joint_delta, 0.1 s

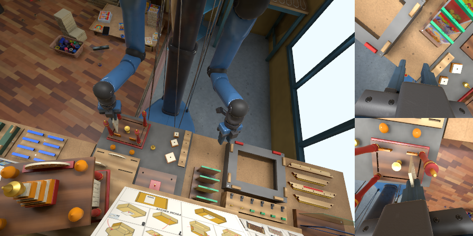R joints 4 -3 114 0 -110 -21, 410 -237 986, 2 0 -100, 30 -95 0, 4. L joints 16 -8 127 -4 -105 13, 403 323 1034, 22 13 -97, 50 -86 0, 35. Torso joints 829. Base. Camera 764 65 1822, -47 1 -89, -22 97 13

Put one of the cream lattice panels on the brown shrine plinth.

R519484502499514556496 B500500500
